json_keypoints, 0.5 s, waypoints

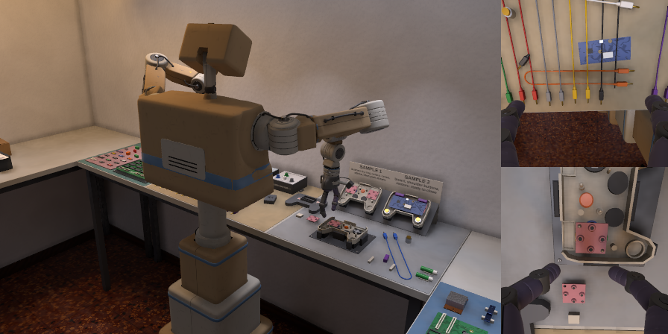R 349 -273 75, 0 0 -100, -100 2 0, 52, tips 0 -35 146, 0 34 146. L 316 315 201, 0 0 -100, 0 -100 0, 126, tips 0 75 146, 0 -74 147. Base. Camera -980 -937 793, 74 58 -35, 61 -79 0
{"right": {"points": [348.8, -273.1, 195.1, 385.0, -274.3, 75.1, 313.0, -272.6, 75.0], "thumb": [0.0, -34.6, 146.1], "index": [0.0, 34.1, 146.2]}, "left": {"points": [315.7, 314.4, 321.2, 315.6, 241.5, 201.0, 315.6, 387.6, 201.3], "thumb": [0.0, 74.5, 146.0], "index": [0.0, -74.1, 146.5]}, "base": [0.0, 0.0, 0.000]}

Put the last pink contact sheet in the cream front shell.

{"right": {"points": [365.7, -196.2, 164.1, 402.1, -197.0, 44.1, 329.4, -195.9, 44.1], "thumb": [0.0, -34.9, 146.2], "index": [0.0, 34.5, 146.3]}, "left": {"points": [316.4, 316.3, 320.9, 316.2, 243.2, 200.9, 316.2, 389.3, 200.9]}}
